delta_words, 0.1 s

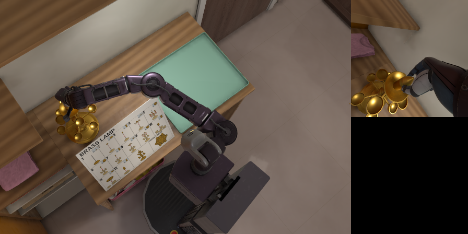R -352 1351 489, 1 100 0, -83 1 56, 11, tips 12 23 104, 12 56 105, 6 38 53, -8 34 48, -18 35 43. Base. Camera 1688, 6 95 31, 100 -6 0

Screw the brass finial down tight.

R left 1 cw 20 close 11t501507499i501494499m500500500r499501499l500500500 B500500500
